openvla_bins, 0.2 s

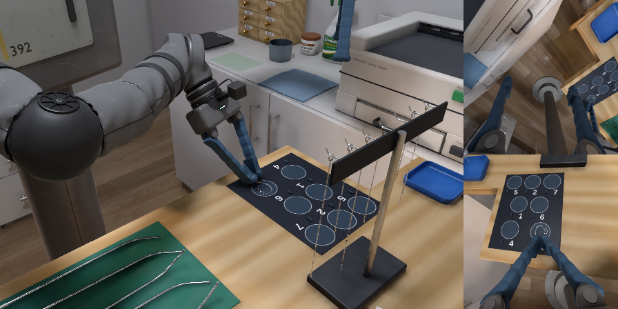R 37 39 786, 50 85 18, -58 48 -66, 0. L 235 -235 890, 1 84 54, -19 54 -82, 124. Camera 477, -1 -84 -54

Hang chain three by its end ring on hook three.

128 128 128 128 128 128 1 128 128 128 128 128 128 255
